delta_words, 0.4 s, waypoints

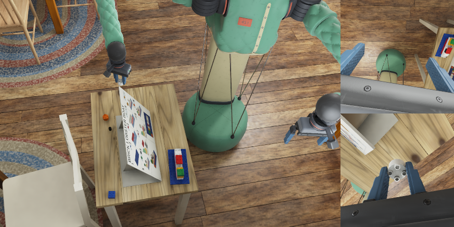R -196 1224 995, 0 100 0, -95 0 33, 30. L 518 943 518, 0 100 0, -100 0 3, 110. Base. Camera 1467, 4 84 55, 100 -5 0

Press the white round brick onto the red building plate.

R right 46 up 81 near 72 cw 7 close 10 L right 0 tipaway 0 B500500500
